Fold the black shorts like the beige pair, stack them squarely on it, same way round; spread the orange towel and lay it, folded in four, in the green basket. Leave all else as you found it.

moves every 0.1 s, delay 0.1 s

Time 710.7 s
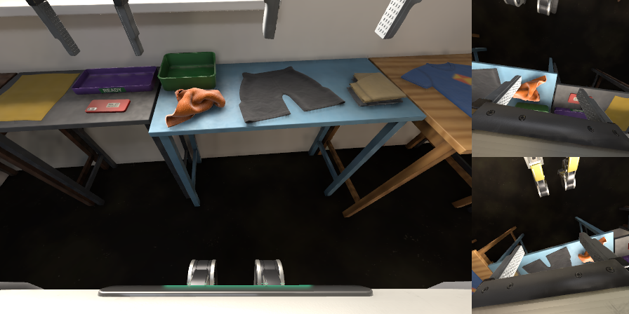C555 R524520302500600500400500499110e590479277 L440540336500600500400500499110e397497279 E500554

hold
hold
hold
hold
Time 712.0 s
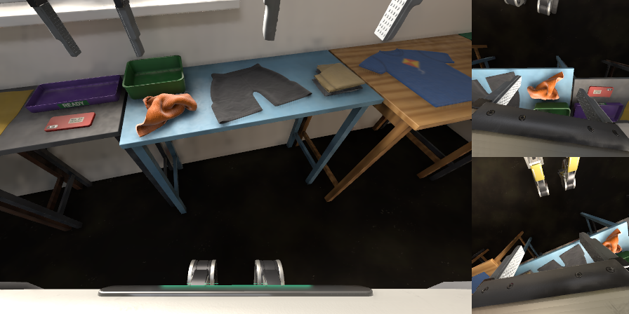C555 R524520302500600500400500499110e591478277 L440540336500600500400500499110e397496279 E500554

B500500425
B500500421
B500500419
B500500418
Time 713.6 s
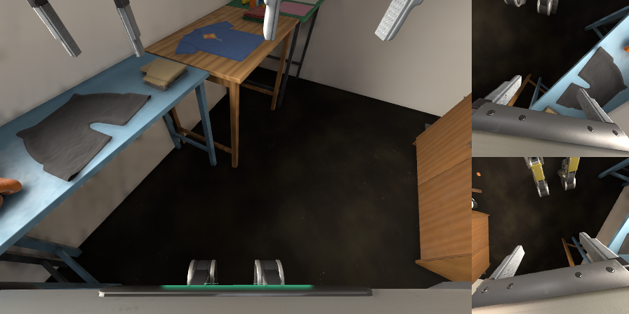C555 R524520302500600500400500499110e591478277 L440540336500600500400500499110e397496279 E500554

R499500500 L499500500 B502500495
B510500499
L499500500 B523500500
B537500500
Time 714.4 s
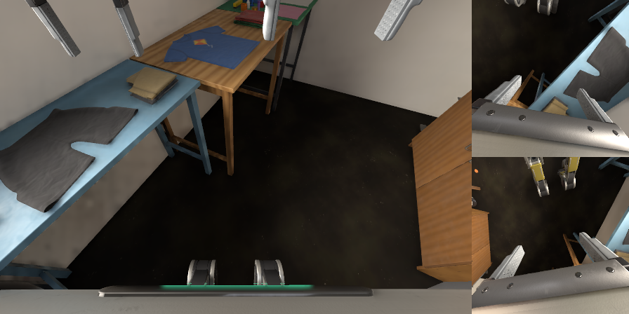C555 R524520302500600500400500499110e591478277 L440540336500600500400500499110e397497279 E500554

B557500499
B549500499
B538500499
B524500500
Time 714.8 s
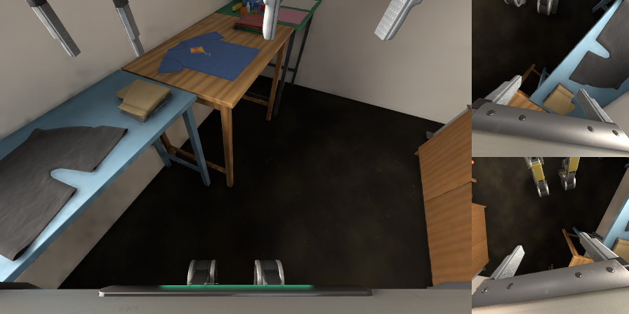C555 R524520302500600500400500499110e590478277 L440540335500600500400500499110e397496279 E500554

B510500501
B502500505
B503500512
B508500522
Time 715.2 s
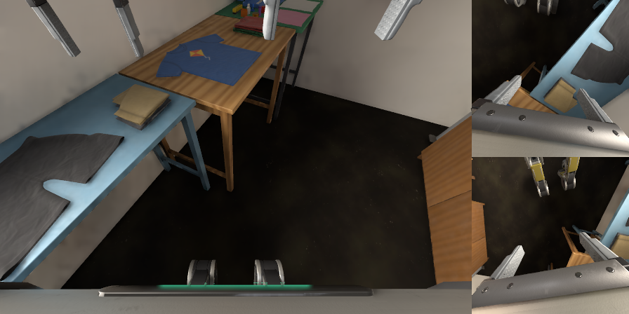C555 R524520302500600500400500499110e590478277 L440540336500600500400500499110e397497279 E500554

B513500531
R499500501 B516500540
L499500500 B520501548
L499500500 B523501556
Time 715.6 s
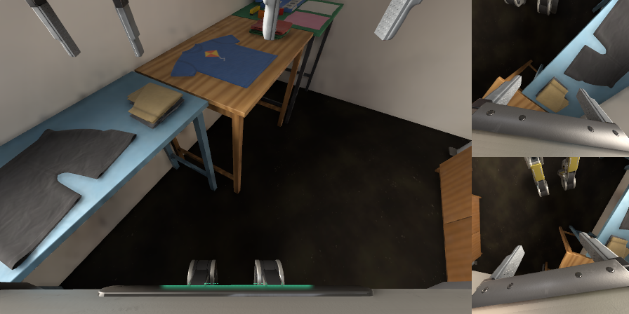C555 R524520302500600500400500499110e590478277 L440540336500600500400500499110e396497279 E500554

B525502562
L499500500 B526502568
R499500500 L499500499 B528502573
B530502577
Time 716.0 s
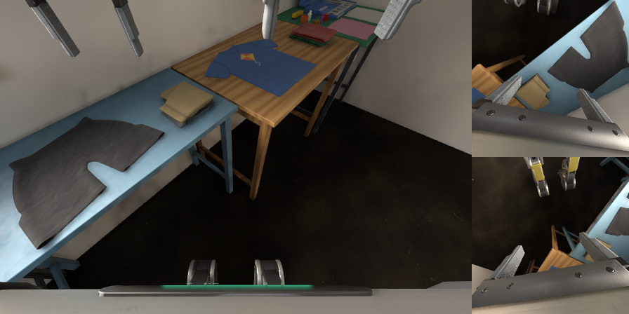C555 R524520302500600500400500499110e590478277 L440540335500600500400500499110e396497279 E500554

B532502580
B532502582
B532502583
B532503583
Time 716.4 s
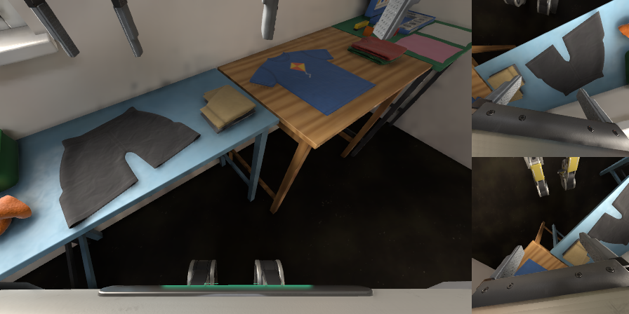C555 R524520302500600500400500499110e590478277 L440540335500600500400500499110e396497279 E500554

B532503582
L499500500 B531502579
B530502576
B528502572
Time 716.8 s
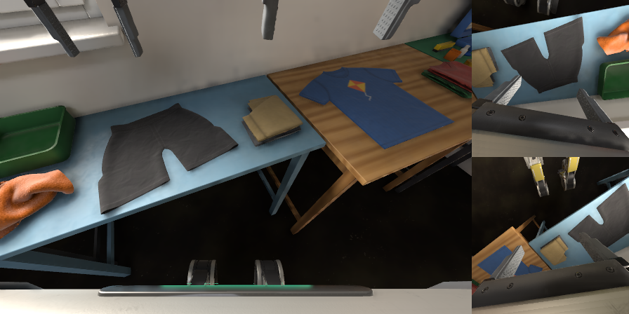C555 R524520302500600500400500499110e590478277 L440540335500600500400500499110e396497278 E500554

B526502567
L500500500 B524501560
B521501553
L501500500 B518501546
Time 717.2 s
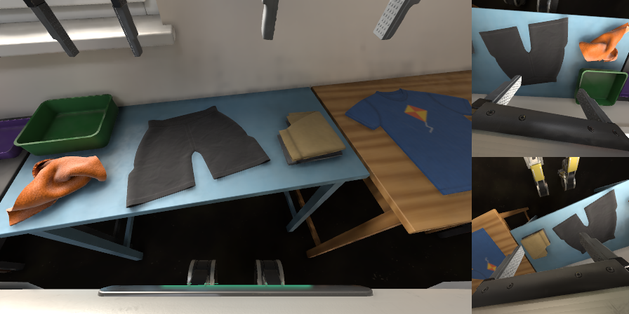C555 R524520302500600500400500499110e589478280 L439540335500600500400500499110e395497278 E500554

B515500538
L501500500 B511500529
B507500520
R501500499 B504500510
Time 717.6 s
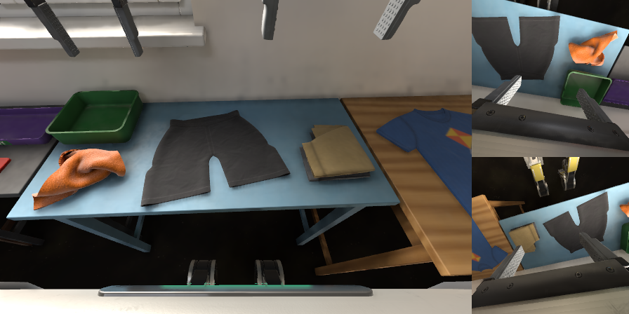C555 R524520302500600500400500499110e590478277 L440540335500600500400500499110e396497279 E500554

R501500499 B505500503
L501500500 B514500500
L501500501 B524500499
B525500500
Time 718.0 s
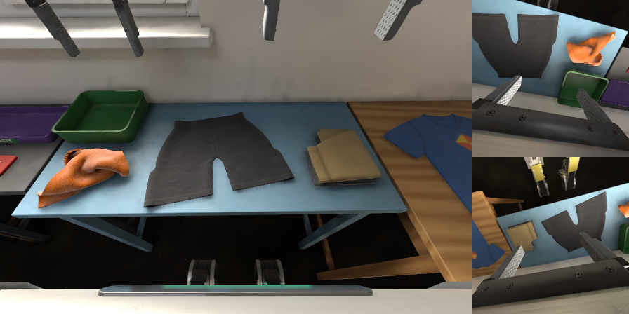C555 R524520302500600500400500499110e590478279 L440540336500600500400500499110e396497281 E500554

B514500500
hold
hold
hold
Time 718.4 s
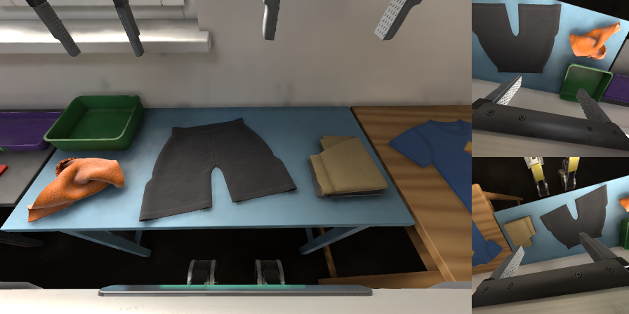C555 R524520302500600500400500499110e590478277 L440540336500600500400500499110e397497279 E500554

hold
hold
hold
B500500504
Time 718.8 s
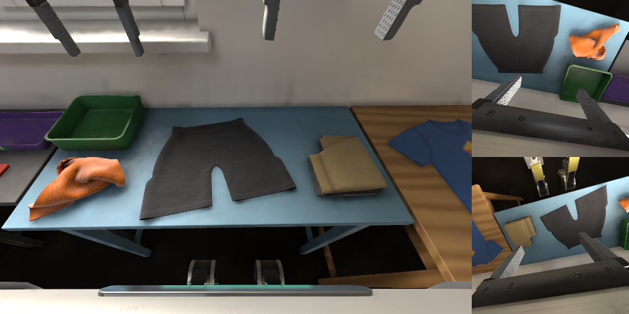C555 R524520302500600500400500499110e590478277 L440540336500600500400500499110e397497279 E500554

B500500518
B500500535
L498500499 B500500548
R499500500 B500500551
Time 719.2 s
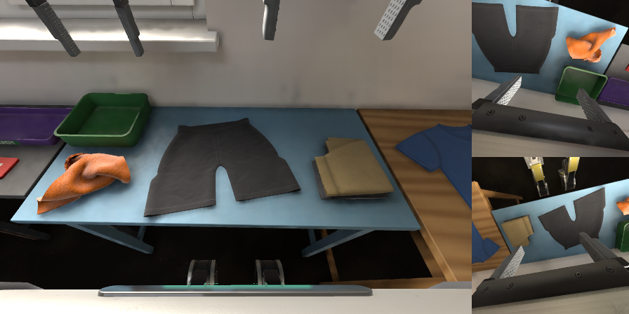C555 R524520302500600500400500499110e590478277 L440540336500600500400500499110e396497279 E500554

R499500500 B500500542
B500500524
R501500500
R502500500 L502500501
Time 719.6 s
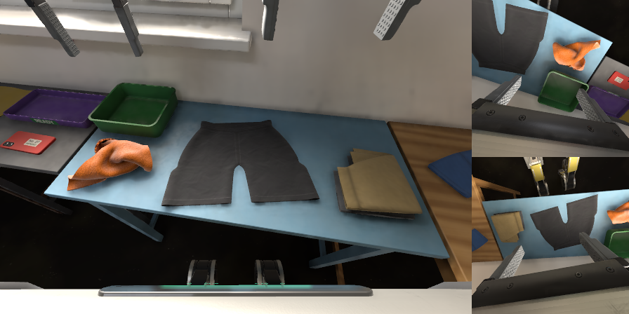C555 R524520302500600500400500499110e590478277 L440540335500600500400500499110e397497279 E500554

hold
hold
hold
R494509499500500500460 L506505503501500500460
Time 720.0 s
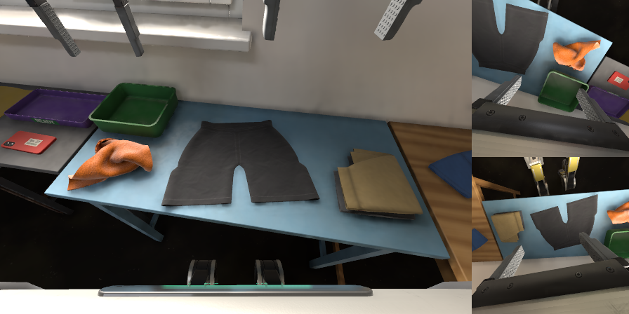C555 R524520302500600500400500499110e590478277 L440540336500600500400500499110e397497279 E500554

R487518498501500500460 L512511506502500499460
R483524498501500501460 L515514508502500499460
R481525498501499501474 L515515508503499499470
R480527498e487501510 L516517508503499499500
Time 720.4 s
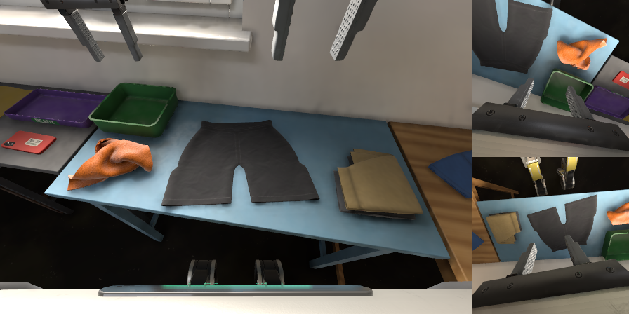C555 R519526301500600501400500499055e588479280 L444544338501600502400501499064e398498281 E500554

R478529497501499501500e484501510 L517519508503499498500
R477531497e483503512 L518520510503499498500
R476532497501500501500e480504513 L518521510504499499500
R474533497501500501500 L518523510504500499500
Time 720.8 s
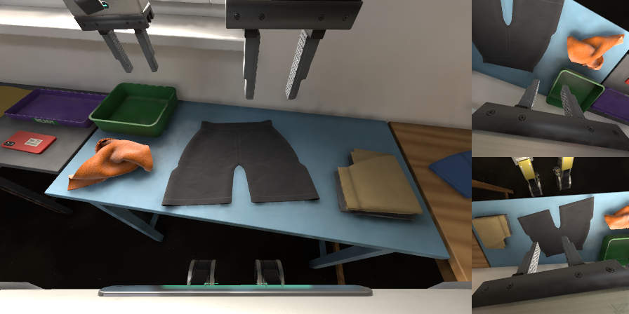C555 R510538300499600502400499498044e582480284 L451552342503600507400503498044e401500285 E500554

R473535497502499501500 L517524510504500498500
R472536497502499501500 L517525511504499498500
R471536497 L516525511504499498500e509507509
R470536497501500502500 L515526511504499498500
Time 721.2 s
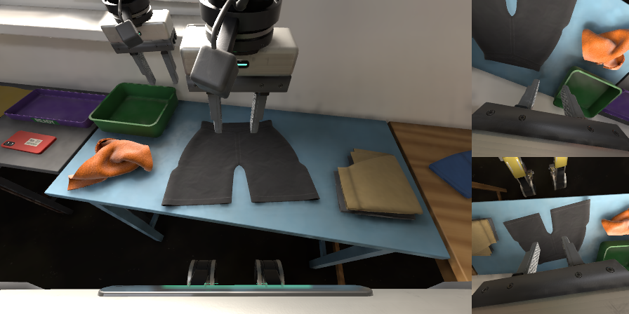C555 R499553298498600504400498497044e570483291 L459562346505599512400505497044e404504289 E500554

R470536497502499502500e466509510 L514526510504499498500
R470536497e464510509 L513527510504499498500
R470535498502499501500e464513508 L512527510504499498500
R471535498e465516507 L511528510504499498500
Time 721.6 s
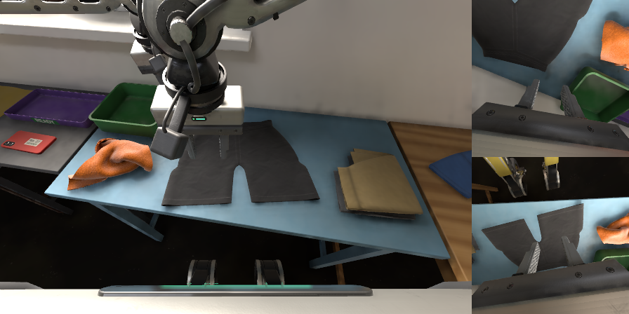C555 R486569297496600506400497496044e555487295 L465573351507598518400508496044e408508293 E500554

R472533497501500501500 L510527510504499498500
R472532497501500500500 L508525509
R473531498501500499500 L507525507
R474529499501500499500 L506525507501500500500
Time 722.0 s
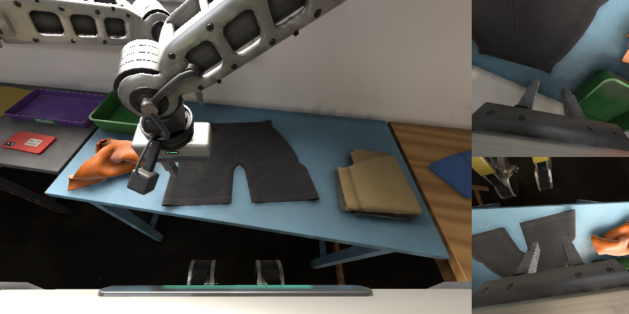C555 R474584296496600508400496495044e540495298 L469585355509597523401510495044e411513296 E500554

R475527498501500499500e472525500 L505525507502500499500
R477525498501500499500e478531502 L504523506
R479524499501500499500e484537504 L504521505
R480521499501500499500e485536502 L504519505501500500500
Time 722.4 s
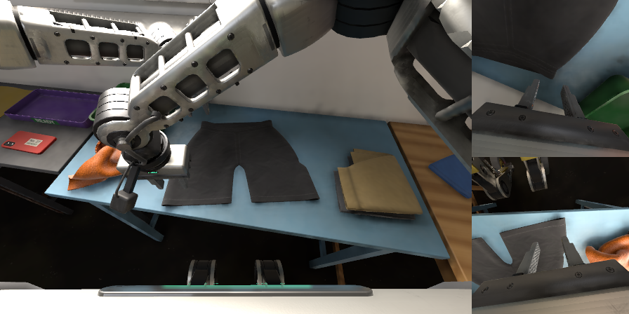C555 R463595295498600509400499495044e527506298 L471595358510597524401511495044e415519299 E500554

R483518498501500499500e486529499 L503517504
R490511499e492518499 L501510503501500499500
L500504501
hold
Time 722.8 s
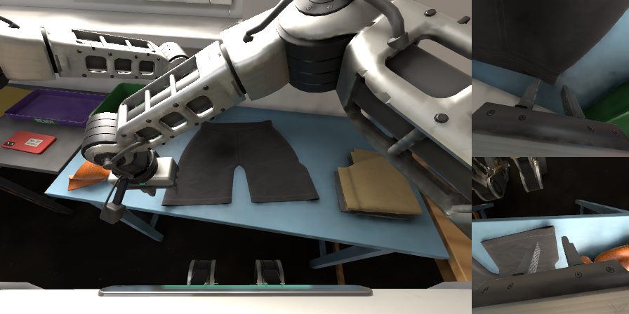C555 R456603294500600510400500496044e522519298 L473602359510596525401512495044e417523300 E500554

hold
R500502500 L500502500500500501500
R500505500 L500505500499500501500
R500508500499500500500 L501508500499500501500
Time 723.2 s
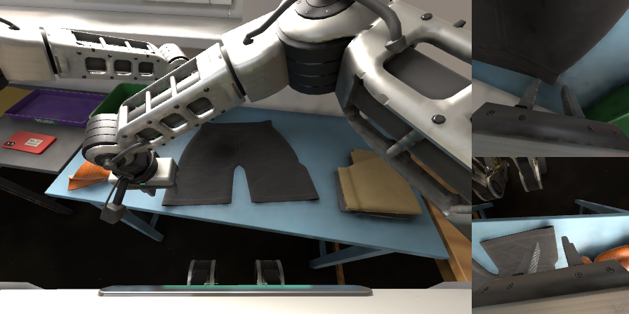C555 R456603295500599510400500495044e522519298 L472603359510596525401512495044e417524300 E500554

R500509500e499511501 L501509500499500501500
R500509500e500511501 L501510500499500502500
R500509500e501510501 L500510500499500502500
R500509500499500500500e501510501 L500509500499500502500
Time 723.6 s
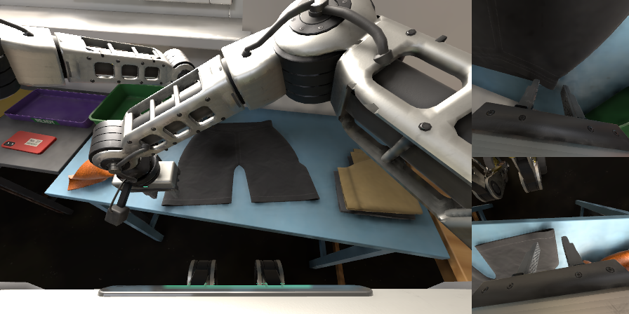C555 R456607294500600509400500496044e522523298 L473606359508597524401510495044e419525301 E500554

R500509500e499508500 L500508500
R500508501e499507500 L501508500499500501500
R500506500e499507501 L501507500
R500503500 L501504500
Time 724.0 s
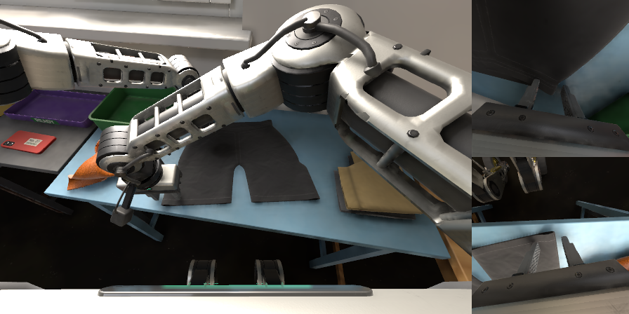C555 R456610295500600508400500496044e522526299 L473610359506597523400508495044e421527302 E500554

hold
hold
R501502500500500500494 L500501500500500500494
Re504506502 L501501500e500500501
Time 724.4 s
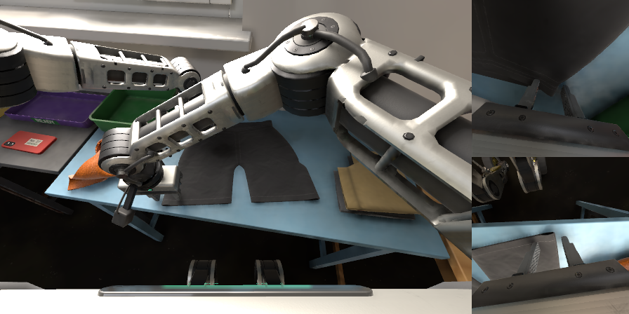C555 R456611295500600508400500496044e522527299 L473611360506597522400507495044e421528302 E500554

R502501500499500500494 L503501500500500500494e503497501
R503501500e507510503 L503501500
R503502500500500500494e508511503 L503501500500500500494
R503501499e505508502 L503502500
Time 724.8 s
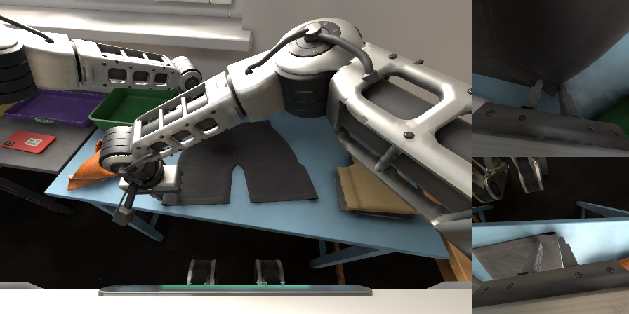C555 R457611295500600508400500496032e523529299 L474611359506597522400507495032e422527303 E500554

R503502500500500500494e506506502 L503501500500500500494
Re504506501 L503501500
R502501500500500500494 L502502500500501500494
R503502500 L502502500
